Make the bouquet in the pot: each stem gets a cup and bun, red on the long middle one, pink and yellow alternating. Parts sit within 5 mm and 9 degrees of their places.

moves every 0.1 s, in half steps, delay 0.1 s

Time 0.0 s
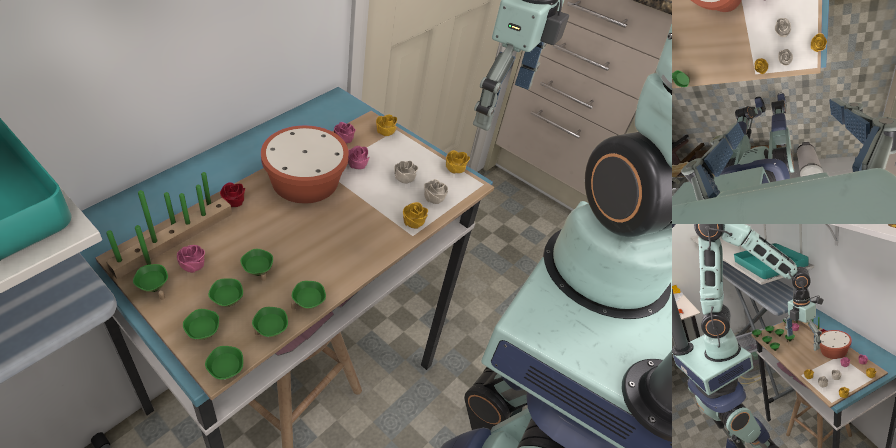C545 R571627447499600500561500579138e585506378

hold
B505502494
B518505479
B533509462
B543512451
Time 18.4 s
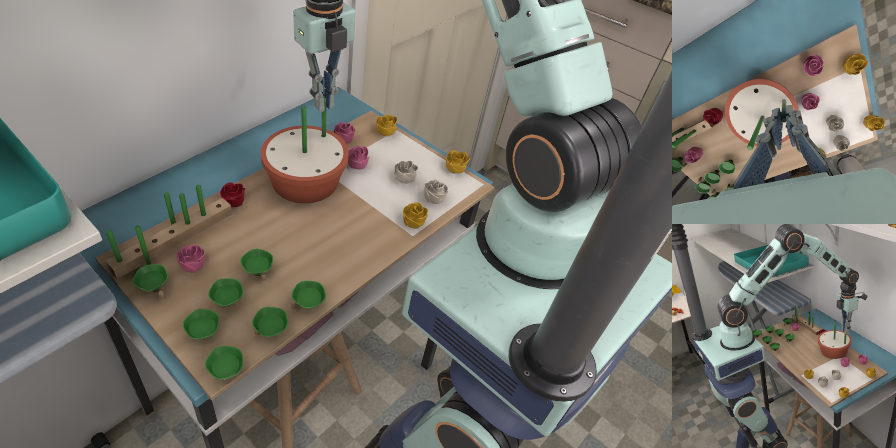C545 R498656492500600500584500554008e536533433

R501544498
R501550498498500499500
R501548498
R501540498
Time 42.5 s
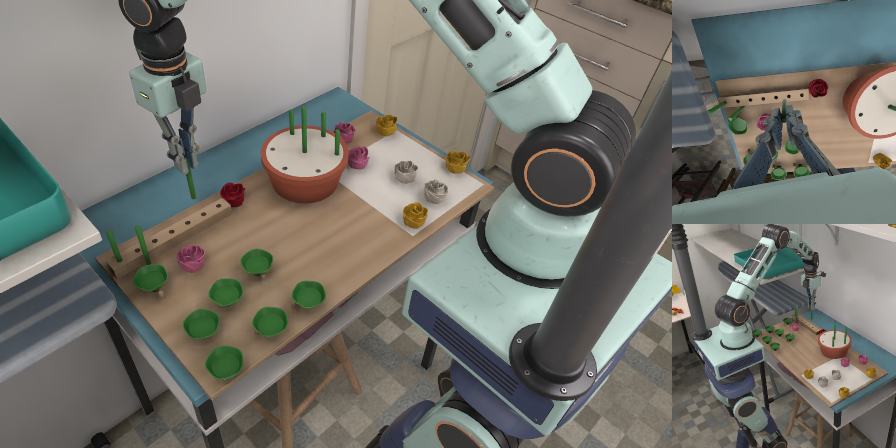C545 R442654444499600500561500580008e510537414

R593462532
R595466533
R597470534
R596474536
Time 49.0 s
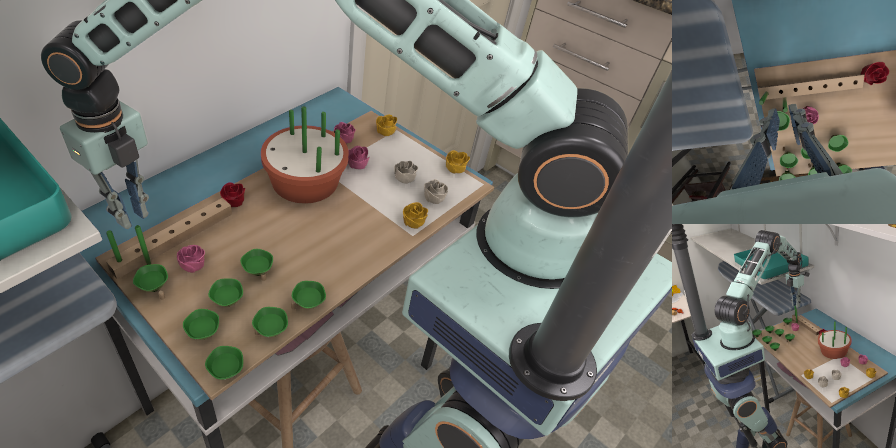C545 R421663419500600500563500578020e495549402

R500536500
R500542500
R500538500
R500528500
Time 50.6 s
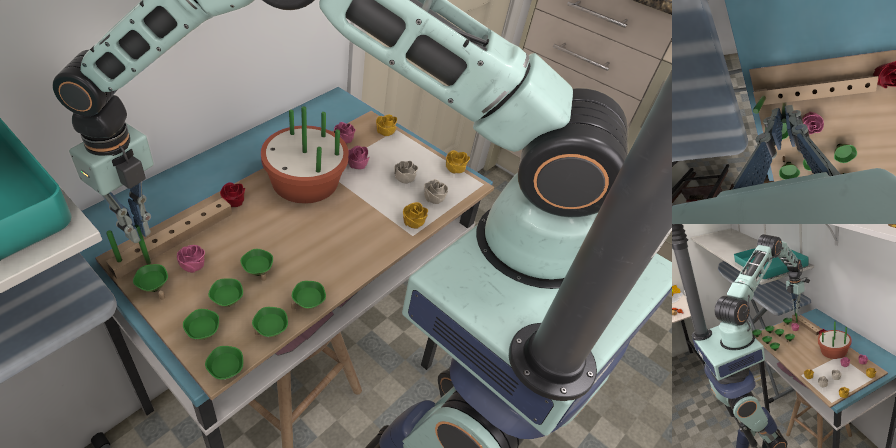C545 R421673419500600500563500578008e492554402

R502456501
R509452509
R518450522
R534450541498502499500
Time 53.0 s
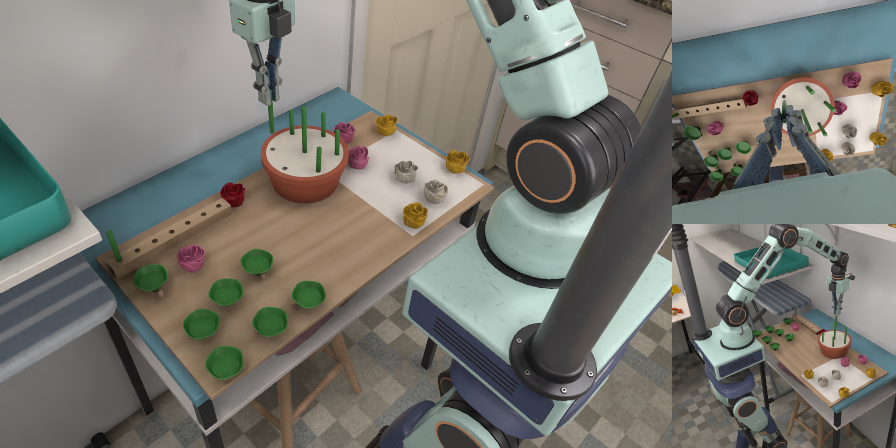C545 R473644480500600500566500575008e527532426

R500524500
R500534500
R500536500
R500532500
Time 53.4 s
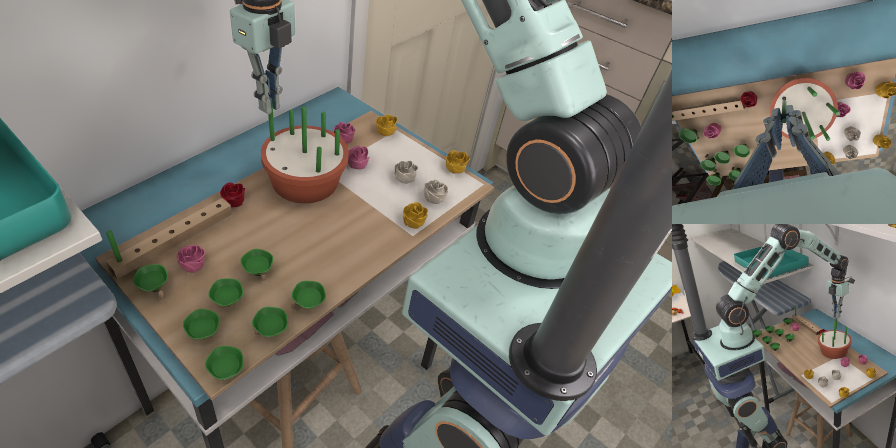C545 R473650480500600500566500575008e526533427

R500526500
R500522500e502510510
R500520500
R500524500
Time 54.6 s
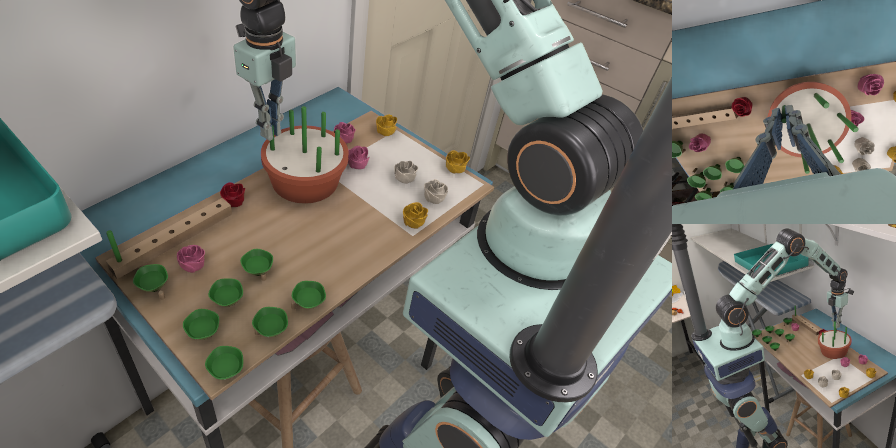C545 R473664480500600500566500575008e522541432

R501510498
R501504498500500500512
hold
hold
hold
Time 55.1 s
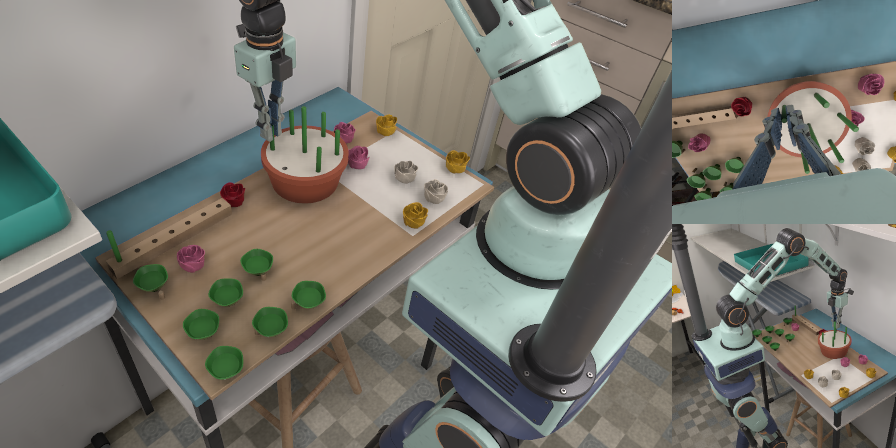C545 R473665480500600500566500575015e522541432

R500496500
R500484500
R500472500
R498458499500498500500
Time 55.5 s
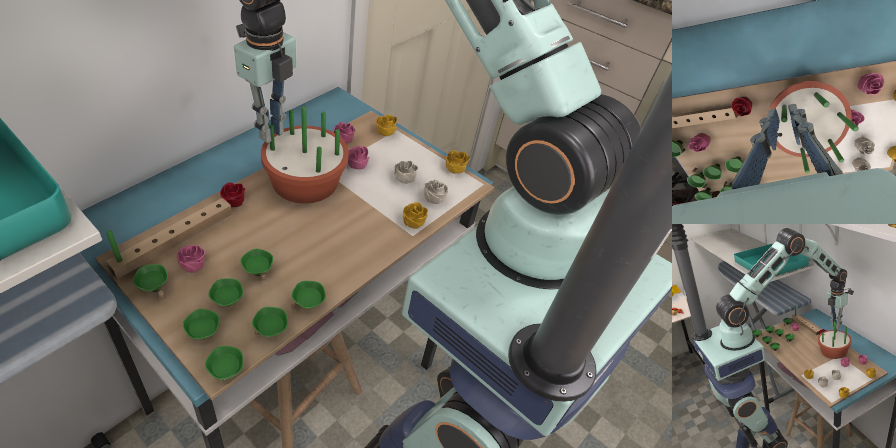C545 R473664480500600500566500575020e523540431

R495452496500494500500
R480454481501486503500
R461462461502478505500
R441470442504472506500
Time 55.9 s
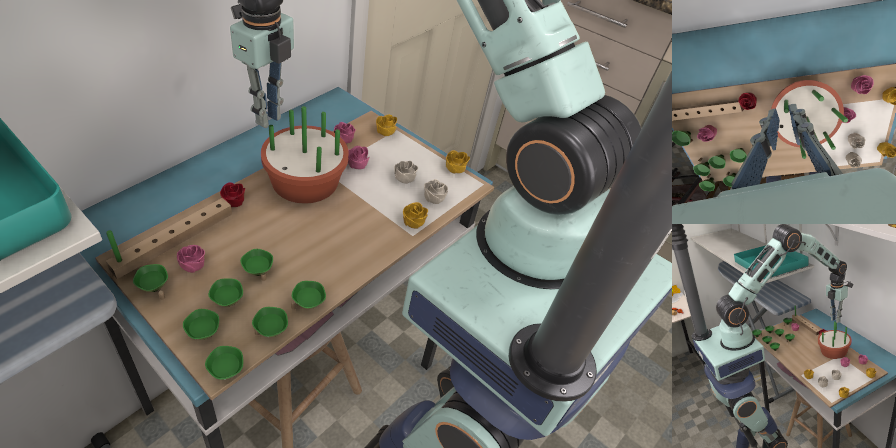C545 R471654478499600501562500579020e525535428

R430480428505470507500
R424490423504472506500
R421496419504474506500
R422502422504474506500
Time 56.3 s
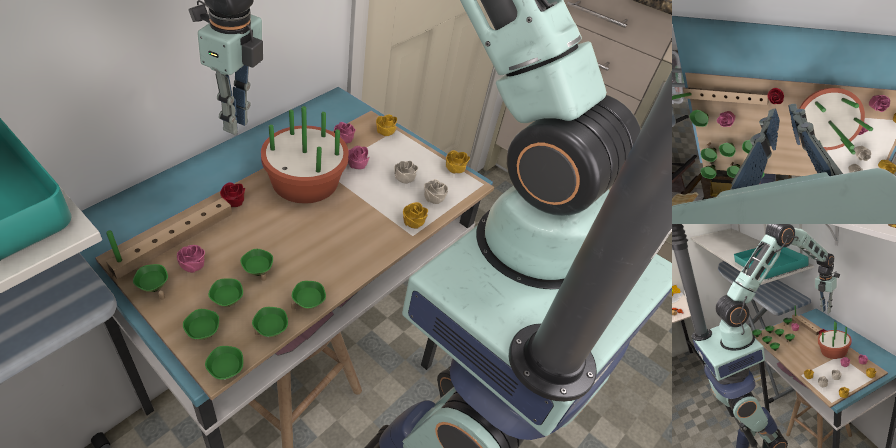C545 R457649463493600503543500590020e523531421

R424504423501474507500
R422508422501474507500
R424512423501476507500
R423514420500476509500
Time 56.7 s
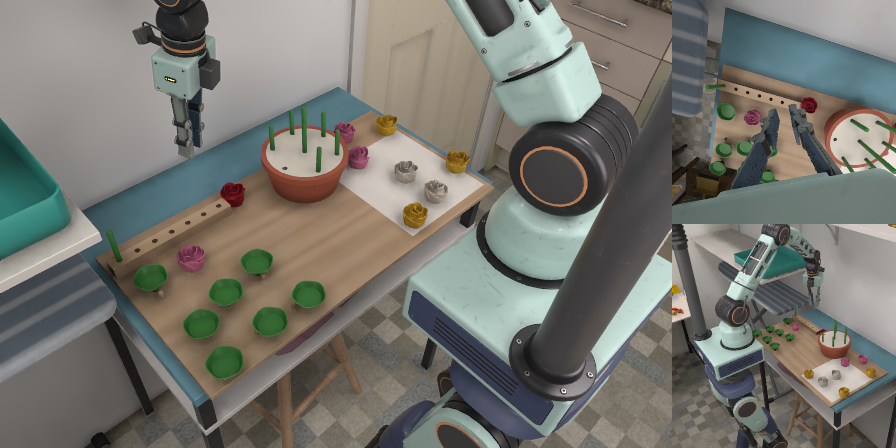C545 R440650446488599503525500597020e516533416

R426516424500474509500
R426522424501474507500
R426526424500472509500
R433532432500472509500
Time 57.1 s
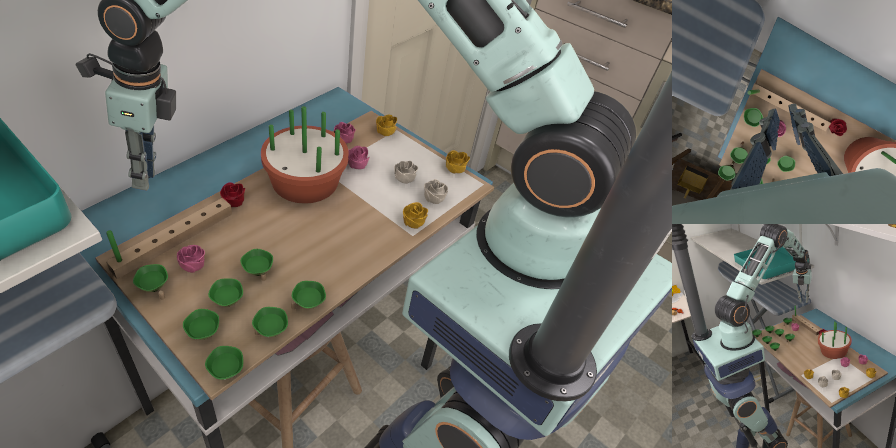C545 R426653431483599501508500600020e508538411

R442536441500472509500
R462536459498478508500
R481530480497486505500
R494514495498492504500
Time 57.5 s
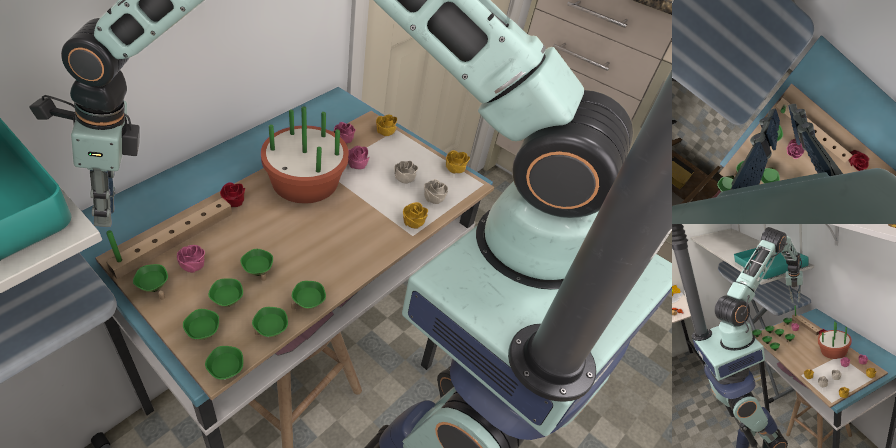C545 R411661416477597497486500599020e500546410

hold
R502500501
hold
hold
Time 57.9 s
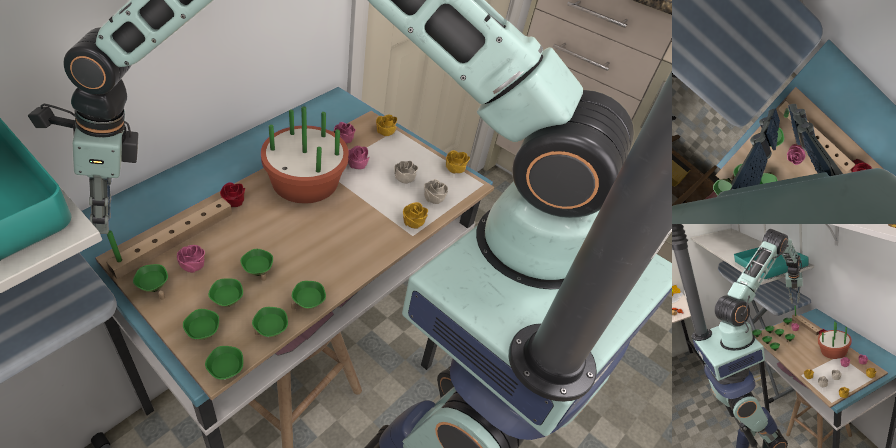C545 R410663415476597495483500598020e500547411

hold
R503512499
R504524500
R504536500
R502540501
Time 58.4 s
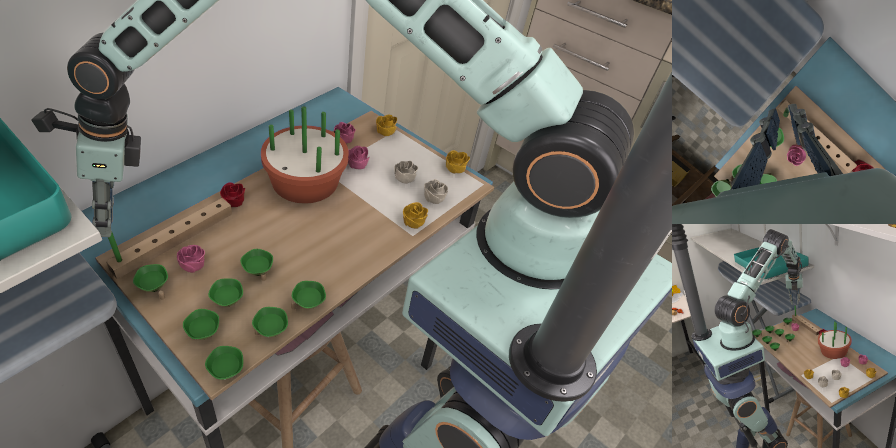C545 R411666415476597495483501598020e499548412

R501538498
R500530500
R500514500
hold
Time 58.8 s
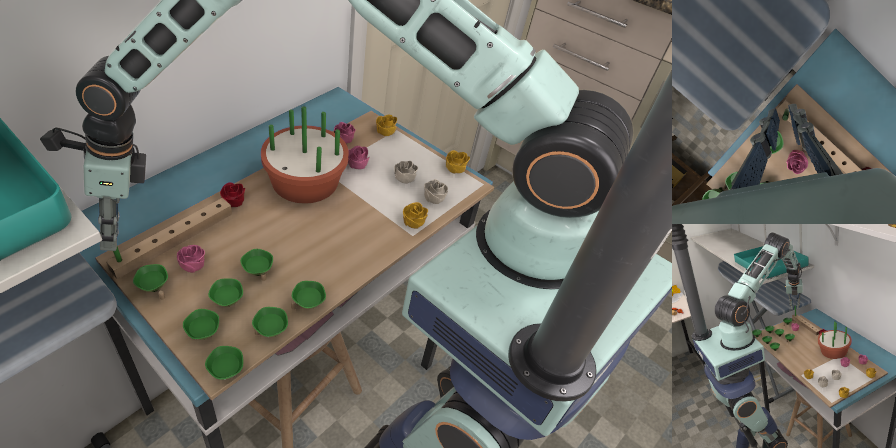C545 R411673415476597495483500598020e497552412

hold
R500500500500500500480
hold
hold
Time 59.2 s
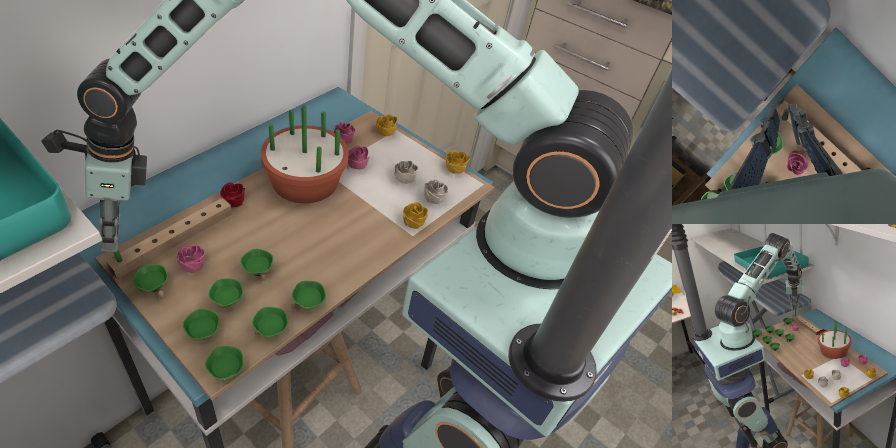C545 R411674415476597495483500598017e497553412

hold
hold
hold
R500494500
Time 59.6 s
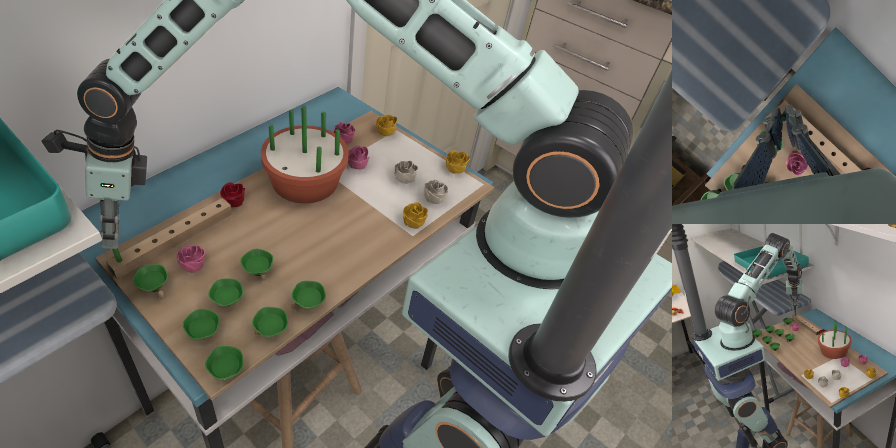C545 R411674415476597495483500598008e497553412

R500480500
R500466500500502500500
R502454501501504498500
R512448508501508498500
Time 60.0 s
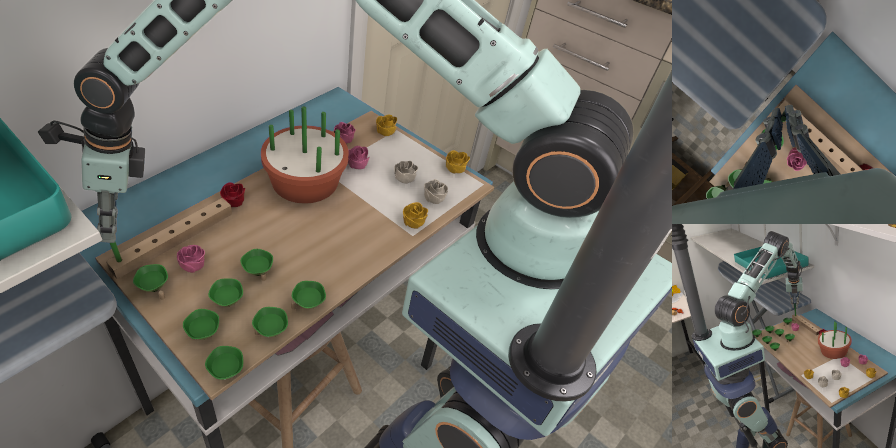C545 R411669415476597496484500599008e498550412

R530448521500514500500
R549448537500520500500
R566448548500522500500
R576452555500524500500
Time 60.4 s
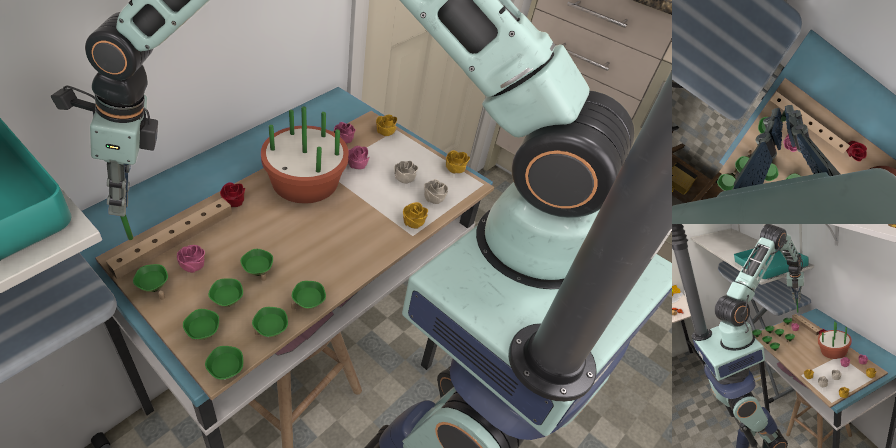C545 R419657421475597499495500600008e505540410

R581460557498522499500
R581464557499522497500
R582468560501522498500
R585470559501522498500
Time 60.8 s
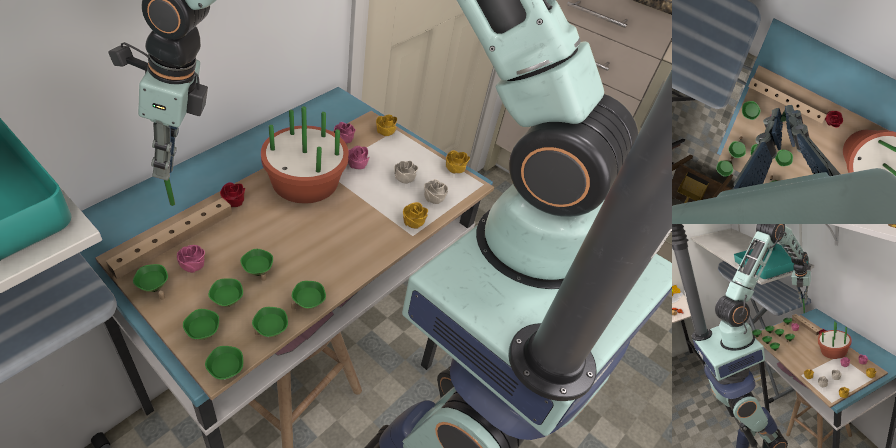C545 R437648433475597503513500599008e518528411

R585474559499520497500
R586476562499520497500
R586478562500522500500
R586482560500522500500
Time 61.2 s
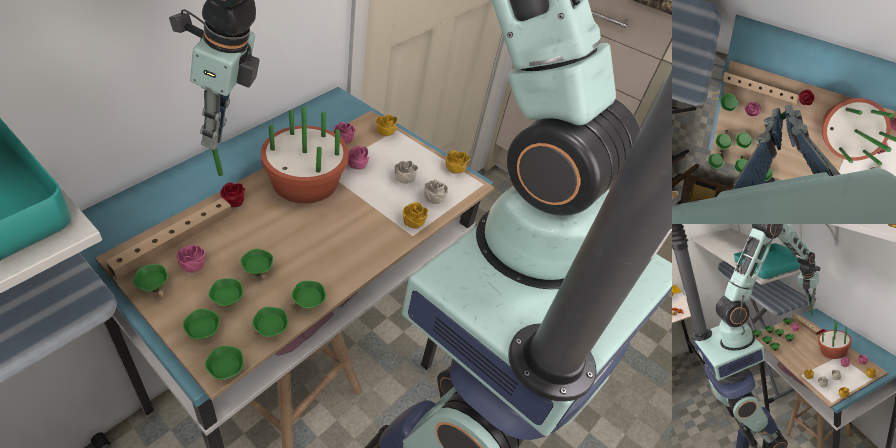C545 R455643447476597507528500596008e531521411

R587488563501524498500
R582496560499524497500
R575504552498524499500
R559514540500522500500
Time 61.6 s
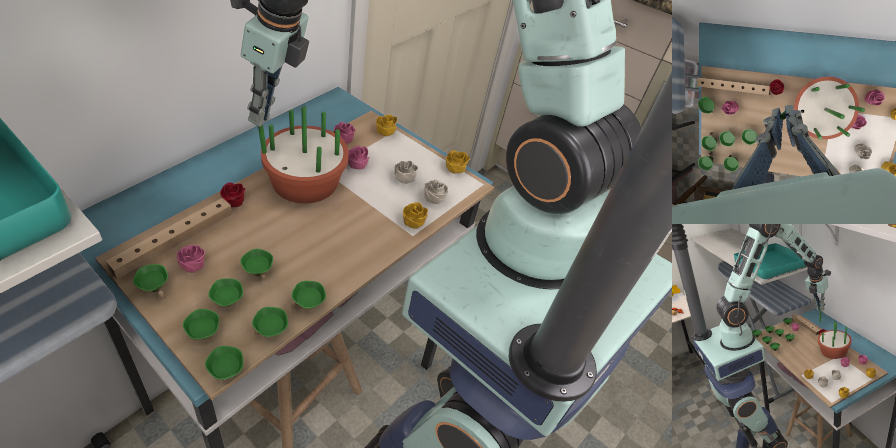C545 R473641460478597511545500589008e541517411

R535520524501518498500
R514516511501512498500
R503508504
hold
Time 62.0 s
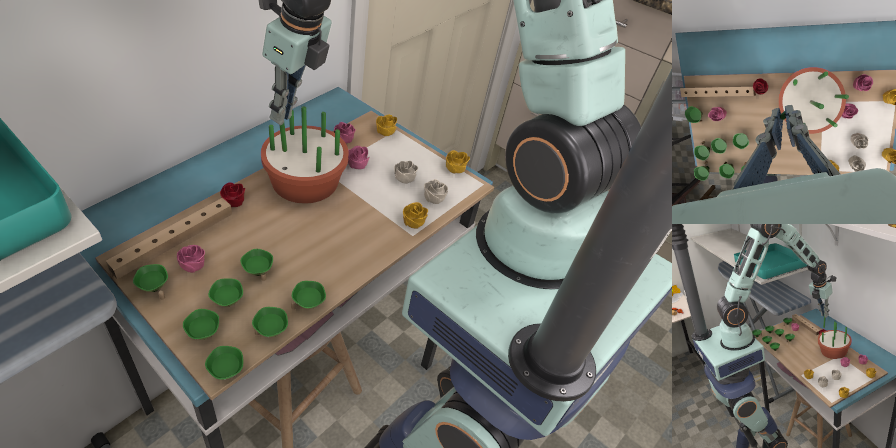C545 R480644465480597513555500584008e542517413

hold
R500512500
R499524502
R499534502
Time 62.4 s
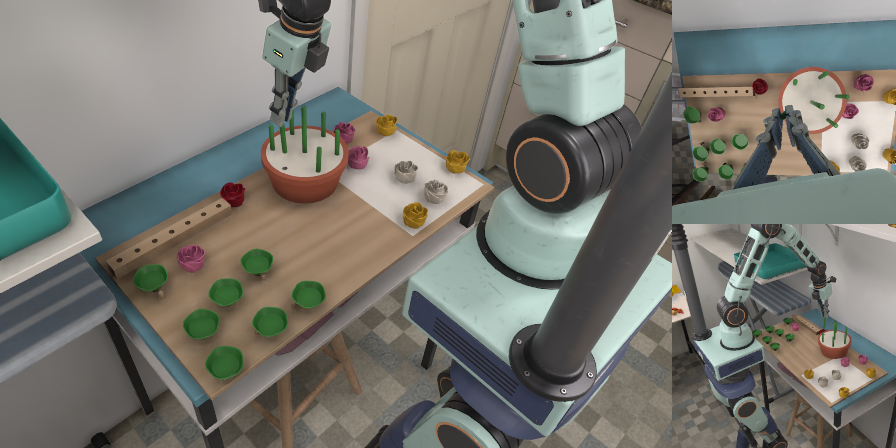C545 R480645465480597513555500584008e542517413

R499538502
R500534500
R500526500
R501520498
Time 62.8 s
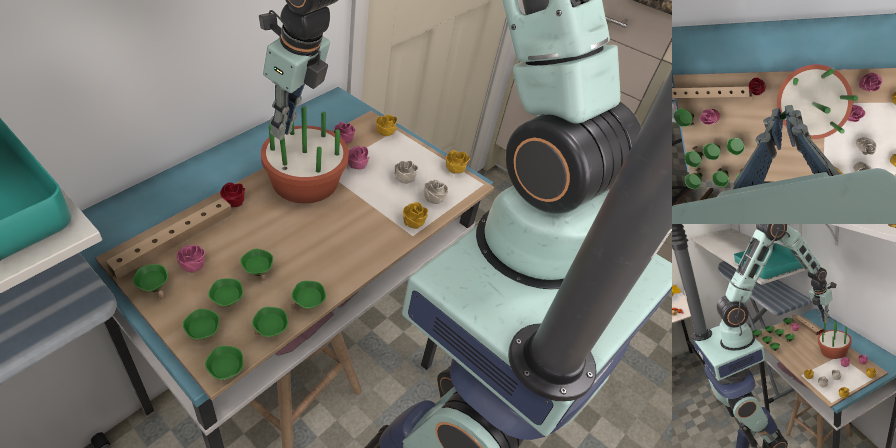C545 R480652465480597513555500584008e538520417

R500518500
R500524500
R500532500
R502538496
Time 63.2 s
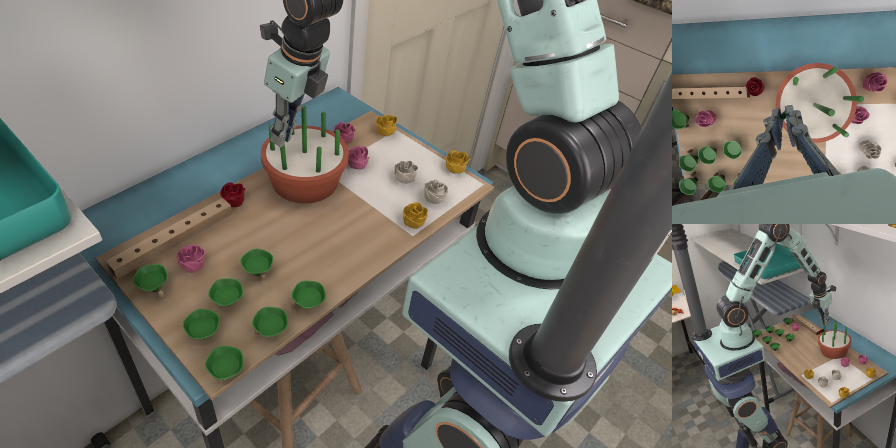C545 R480657465479597514555500584008e537522419

R502546496
R501544498
R501544498
hold
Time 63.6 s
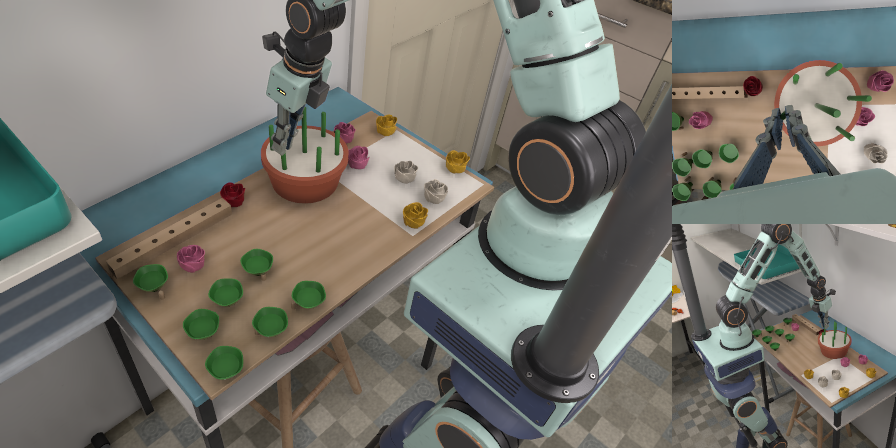C545 R480662465478597514555500584008e535524421

R498530499
hold
hold
R498510499
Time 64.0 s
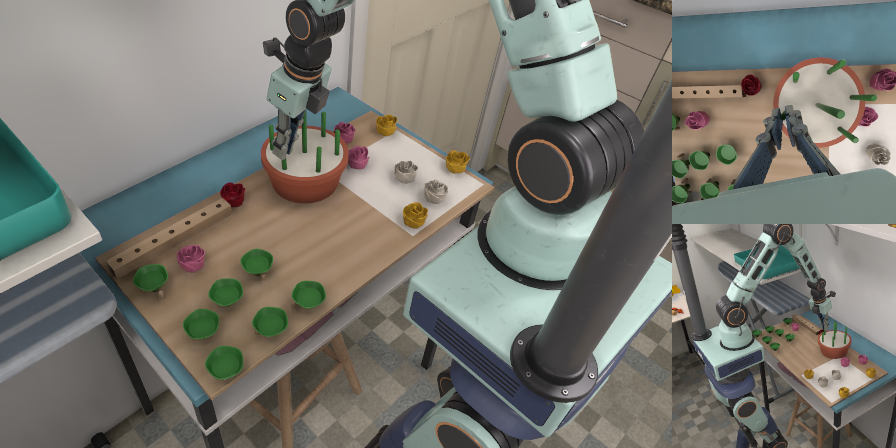C545 R480664465479597514555500584008e534526422

R498504499499500497512
R498502499
hold
hold
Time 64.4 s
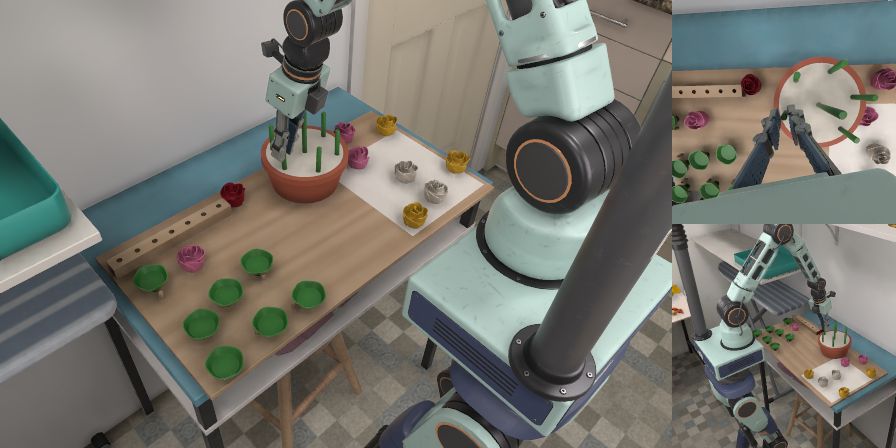C545 R480664465480597514555500584015e533526422

R499496502
R499488502
R500476500
R500462500
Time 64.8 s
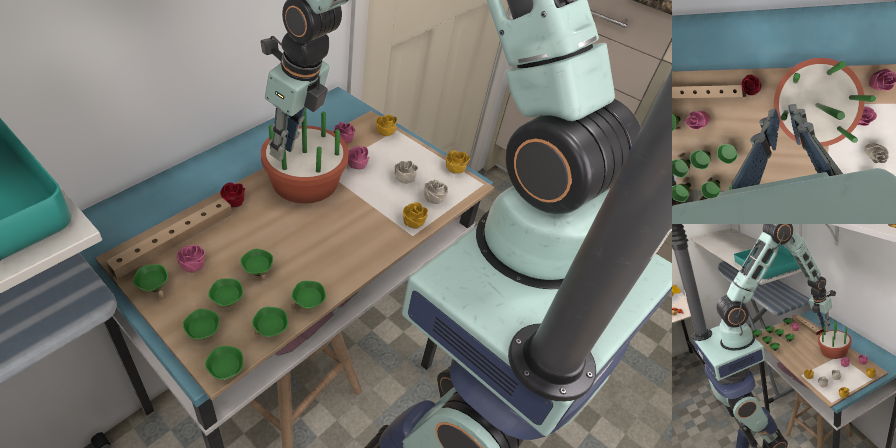C545 R480663465480597514555500584020e533525422

R500454496498502499500
R495460482497510496500
R492472463496518494540
R486492433493522492540
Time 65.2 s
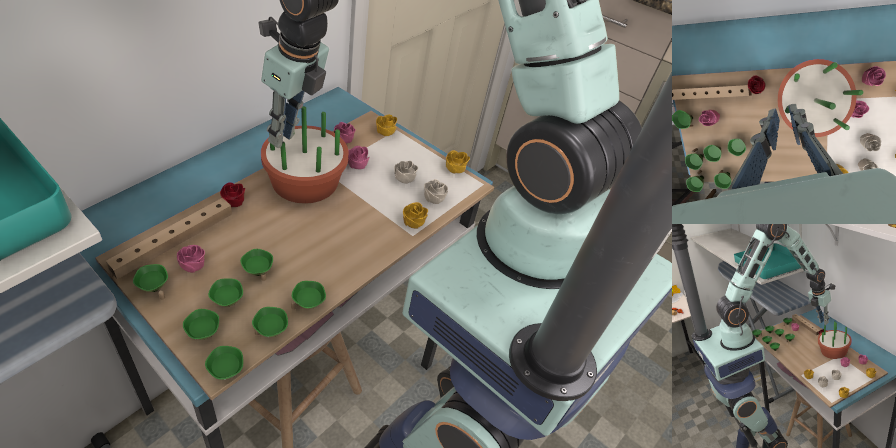C545 R480654462482598513559500581020e536521416

R484510414493526492540
R483524407494526490540
R482532404493524492500
R482540409490524493500
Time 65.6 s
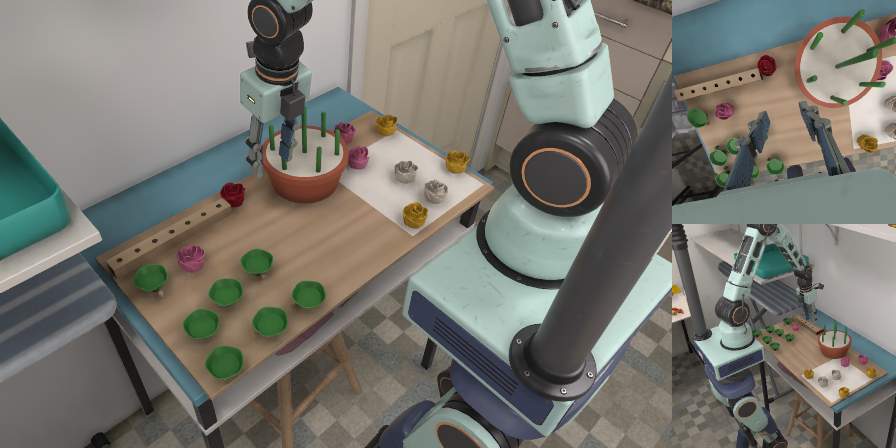C545 R476657443490599511573500568061e529519406

R484546414490524493500
R483554416492522494500
R484560419492522494500
R488562434491520496500
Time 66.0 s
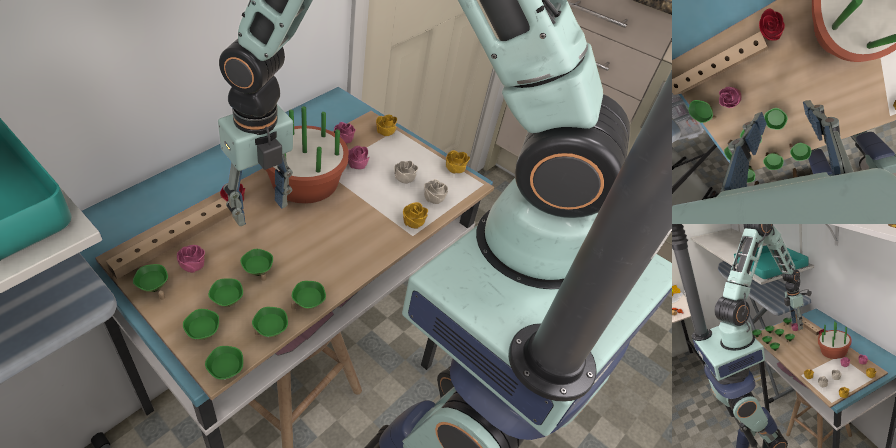C545 R472668424497600505584500554068e518523399

R491560451493518496500
R494548471495512497500
R498532486496508500500
R500516496497504501500
